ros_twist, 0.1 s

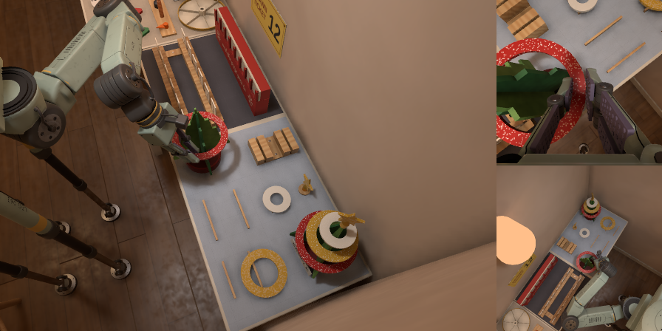R 561 -161 141, 42 -27 -87, -59 -81 -4, 16. Base. Camera 533 -574 859, 19 41 -89, 94 -34 4

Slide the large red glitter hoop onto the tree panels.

twist: {linear: {x: 0.001, y: 0.001, z: -0.058}, angular: {x: 0.00, y: 0.00, z: 0.00}}
gripper: {position: 0.000}
cmd_vel: {linear: {x: 0.000, y: 0.000}, angular: {z: 0.00}}
